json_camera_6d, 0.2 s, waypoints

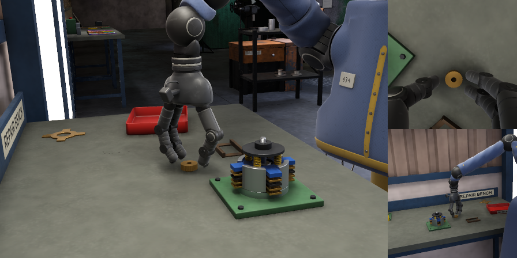R -9 53 965, 3 96 27, -80 -14 58, 46, tips 0 -35 177, 15 34 178, -15 34 178. Base. Camera 347, -4 -96 -27
{"arm": {"position": [-0.009, 0.053, 0.965], "rotation": [-0.595, 0.232, -0.769, -0.803, -0.136, 0.580], "gripper": 0.046, "thumb": [0.000, -0.035, 0.177], "index": [0.015, 0.034, 0.178], "middle": [-0.015, 0.034, 0.178]}, "base": [0.000, 0.000, 0.000]}

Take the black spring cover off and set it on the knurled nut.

{"arm": {"position": [-0.006, 0.015, 0.950], "rotation": [-0.609, 0.230, -0.759, -0.792, -0.139, 0.594], "gripper": 0.085, "thumb": [0.000, -0.056, 0.177], "index": [0.015, 0.055, 0.178], "middle": [-0.015, 0.055, 0.178]}, "base": [0.000, 0.000, 0.000]}
